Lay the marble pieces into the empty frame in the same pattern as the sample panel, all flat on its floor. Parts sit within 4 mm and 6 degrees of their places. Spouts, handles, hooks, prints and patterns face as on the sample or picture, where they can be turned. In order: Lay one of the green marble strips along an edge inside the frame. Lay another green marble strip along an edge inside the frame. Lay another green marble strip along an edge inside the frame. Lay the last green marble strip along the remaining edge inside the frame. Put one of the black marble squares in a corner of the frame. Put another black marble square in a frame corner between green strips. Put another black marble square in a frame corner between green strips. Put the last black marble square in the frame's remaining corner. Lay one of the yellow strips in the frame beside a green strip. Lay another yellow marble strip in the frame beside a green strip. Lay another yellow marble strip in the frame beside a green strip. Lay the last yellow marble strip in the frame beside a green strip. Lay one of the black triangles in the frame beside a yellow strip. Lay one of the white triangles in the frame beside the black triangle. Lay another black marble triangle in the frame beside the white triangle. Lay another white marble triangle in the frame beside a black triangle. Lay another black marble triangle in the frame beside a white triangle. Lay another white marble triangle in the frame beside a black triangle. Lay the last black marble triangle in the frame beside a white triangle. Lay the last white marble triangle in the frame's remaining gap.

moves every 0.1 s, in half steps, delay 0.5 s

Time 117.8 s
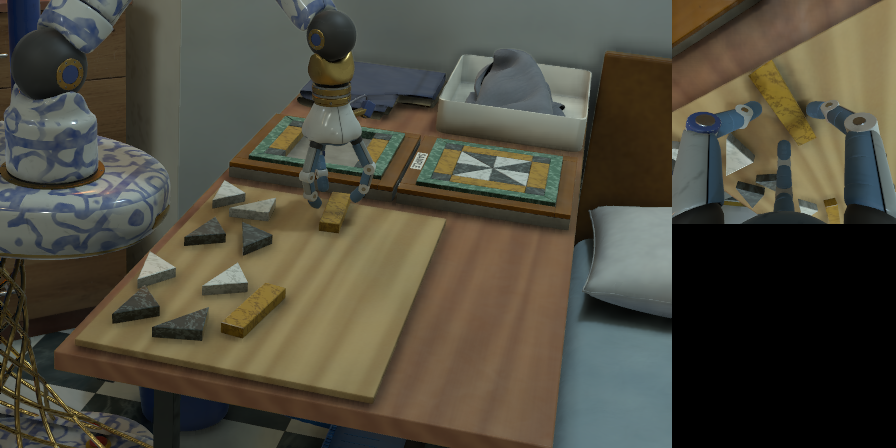C524 R512669659508600499536496407058t500463646i532519646m468519647e448566699

R499532501t500502500i499499500m503498499
R499520499t500508500i494496500m508495499
R499506499t500511500i491494500m511494500
Rt500511500i490494500m509495500
Rt500502499i497498499m503498499
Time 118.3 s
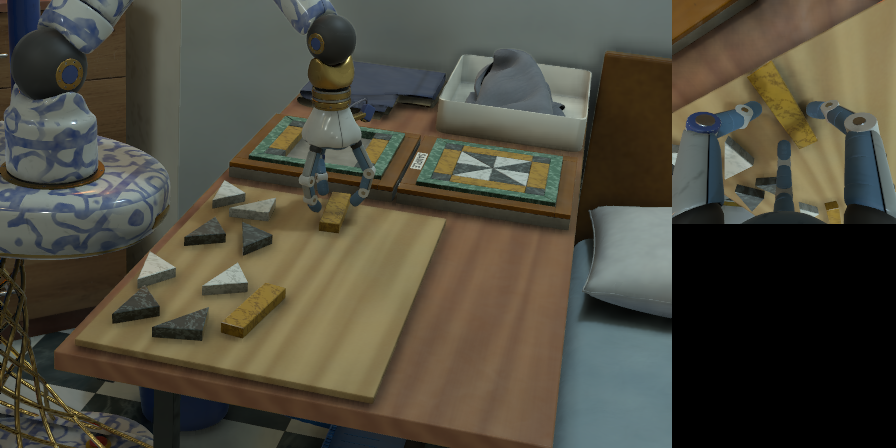C524 R512672659507600499536496407058t500463646i532519646m468519647e449567699

R500500500t500503498i494496497m505497497
Rt500504498i493495497m506497497
R500496500t500506498i491495497m507497498
R500490500m506499499
